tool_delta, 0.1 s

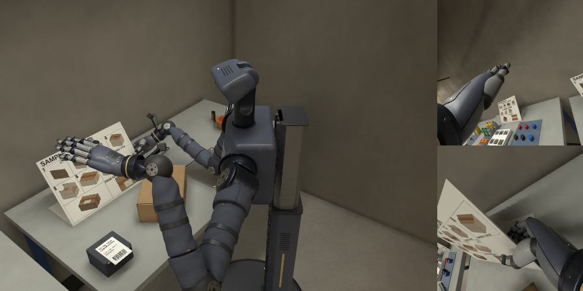R -440 967 1446, -48 22 -85, -70 49 52, 47, tips 15 15 125, 21 77 126, 4 77 125, -13 78 121, -28 81 110. L -363 582 797, -72 67 20, 65 74 -17, 29, tips 55 -104 74, 26 -143 97, 4 -153 102, -17 -145 97, -40 -123 85. Base. Camera 1088, -1 54 84, 100 2 0

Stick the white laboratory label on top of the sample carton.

R499500493500500500499t500500500i500500500m500500500r500500500l500500500 L500500500500500500499t500500500i500501500m500501501r499500501l500500500 B500500500
